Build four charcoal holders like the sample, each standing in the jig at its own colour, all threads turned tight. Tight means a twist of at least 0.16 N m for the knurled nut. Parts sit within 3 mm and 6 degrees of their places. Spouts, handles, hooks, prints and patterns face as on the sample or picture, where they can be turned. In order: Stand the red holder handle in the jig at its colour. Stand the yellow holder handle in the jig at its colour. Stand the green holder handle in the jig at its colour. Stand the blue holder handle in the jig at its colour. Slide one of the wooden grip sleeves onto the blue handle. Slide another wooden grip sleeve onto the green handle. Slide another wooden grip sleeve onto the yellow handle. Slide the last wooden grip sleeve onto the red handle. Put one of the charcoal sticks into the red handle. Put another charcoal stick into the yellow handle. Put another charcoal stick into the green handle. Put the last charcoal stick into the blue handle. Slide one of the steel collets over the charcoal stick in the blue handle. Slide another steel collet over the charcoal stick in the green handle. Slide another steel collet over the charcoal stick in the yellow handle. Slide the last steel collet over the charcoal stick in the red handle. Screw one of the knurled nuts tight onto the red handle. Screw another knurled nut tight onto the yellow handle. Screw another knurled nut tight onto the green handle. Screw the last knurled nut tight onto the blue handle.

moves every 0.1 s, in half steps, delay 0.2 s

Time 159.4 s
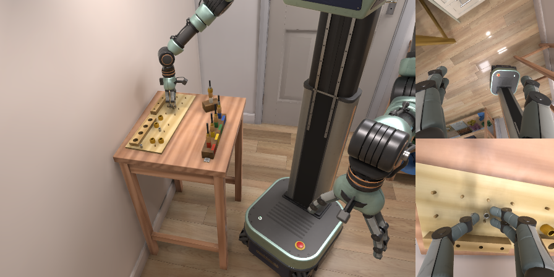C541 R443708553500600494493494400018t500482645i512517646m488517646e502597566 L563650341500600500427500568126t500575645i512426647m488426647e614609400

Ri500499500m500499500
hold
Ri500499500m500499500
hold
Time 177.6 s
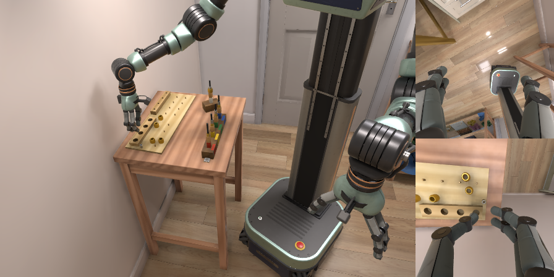C541 R416686484499600494483494402021t500480646i512519647m488518647e485601520 L563650341500600500427500568126t500575645i512426647m488426647e615609400

hold
hold
R503506500e497508494 L501508501e496508499
R503522500e497524494 L503524503e497524500
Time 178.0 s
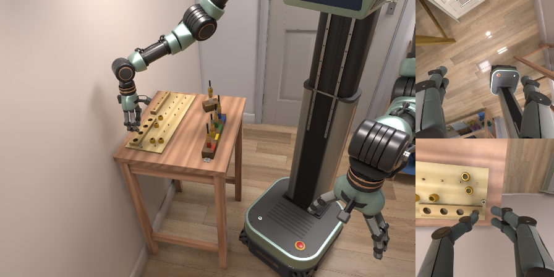C541 R416686484499600494484494401021t500480646i512519647m488518647e485602520 L563650341500600500427500568126t500575645i512426647m488426647e614609400

R503538500e499536493 L503540503e497538500
R501548501e496540490 L503550500e497542500
R501548501e496540490 L501548499e497542500
R504544501e499540493 L501542501e497540500
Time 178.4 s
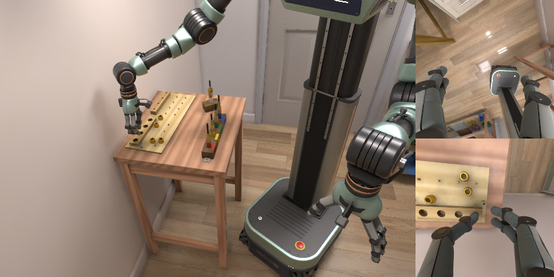C541 R416691484499600494484494401021t500480646i512518647m488518647e485606520 L564655341500600500427500568126t500575645i512426647m488426647e615614400

R504538501e499540496 L501536501e497540500
R503532503e499540499 L503534503e497540497
R501520501e500538503 L501522501e496536496
L503508500
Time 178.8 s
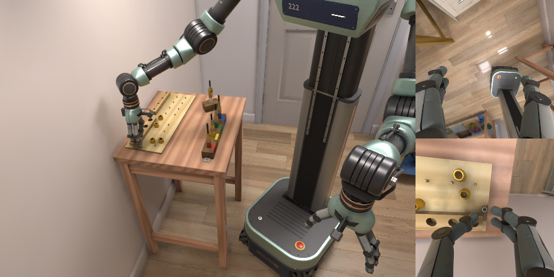C541 R416701484499600494484494401021t500480646i512518647m488518647e485615519 L563665341500600500427500568126t500575645i512426647m488426647e615623400

hold
hold
hold
hold
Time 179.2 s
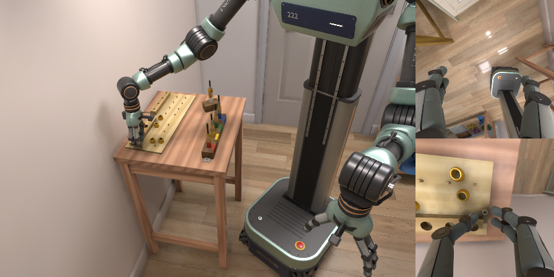C541 R416704484499600494484494401021t500480646i512519647m488518647e485620521 L563668341500600500427500568126t500575645i512426647m488426647e615628400

R501512501t500502499i500499499m500498499 L501500501
R501522501i500498499
R503522500t500503500i500497500m500498500
R503516500t500501500i500499500m500499500
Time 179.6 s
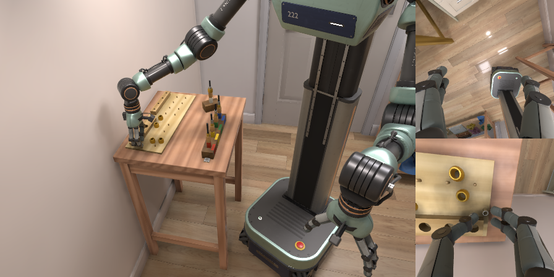C541 R416706484499600494484494401020t500481645i512518646m488518647e485620520 L563668341500600500427500568126t500575645i512426647m488426647e615628400

R504508501m500499500
hold
R503498503t500501500i500499500m500499500
hold
